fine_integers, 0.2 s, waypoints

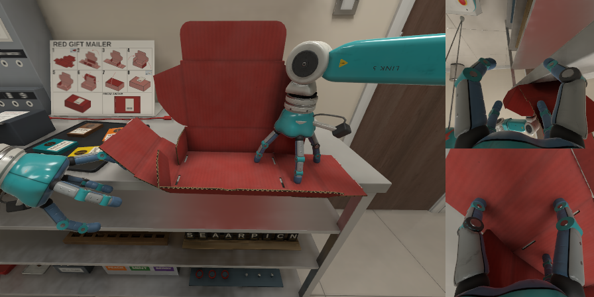R 513 -159 812, 0 0 -100, 1 100 0, 126, tips 0 -73 123, 73 0 123, 0 73 123, -73 0 123. L 391 209 818, 25 -71 -65, 66 62 -42, 99, tips 0 57 123, 56 0 123, 0 -56 124, -56 0 123. Base. Head 0 32. Camera 165 0 1056, 85 0 -52, 0 -100 0
51313,-15866,81220,-153,-31391,3,12610,0,-7306,12309,7271,0,12311,0,7254,12278,-7298,0,12280,39126,20865,81784,7805,23420,-8948,9940,0,5670,12342,5645,0,12344,0,-5610,12351,-5634,0,12335,0,0,0,-15,5507

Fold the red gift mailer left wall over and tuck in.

51152,-16053,79905,-21,-31411,7,11678,0,-6628,12565,6709,0,12518,0,6395,12628,-7198,0,12377,39238,18254,82565,8151,23200,-6886,9988,0,5629,12334,5633,0,12333,0,-5641,12348,-5687,0,12315,-1,1,0,-16,5501
